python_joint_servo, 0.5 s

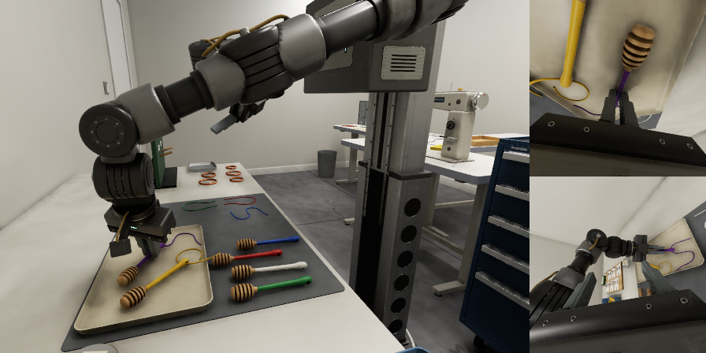R joints 81 5 -111 124 -2 -82 157, 461 114 293, 75 55 -36, 11 -65 -75, 80. L joints 68 8 -88 16 -68 22 160, 628 178 26, -5 -44 -90, 89 -42 16, 9. Torso joints 836. Base. Camera 551 745 332, -28 -92 -28, -96 29 -1
right.servo_j([1.419, 0.092, -1.942, 2.170, -0.040, -1.439, 2.742])
right.gripper.move(0.080)
left.servo_j([1.182, 0.131, -1.540, 0.273, -1.189, 0.380, 2.786])
left.gripper.move(0.009)
torso.move(0.836)
base.move(0.000, 0.000, 0.000)

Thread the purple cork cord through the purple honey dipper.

right.servo_j([1.419, 0.092, -1.941, 2.169, -0.040, -1.438, 2.741])
left.servo_j([1.186, 0.127, -1.608, 0.282, -1.157, 0.436, 2.828])
left.gripper.move(0.000)
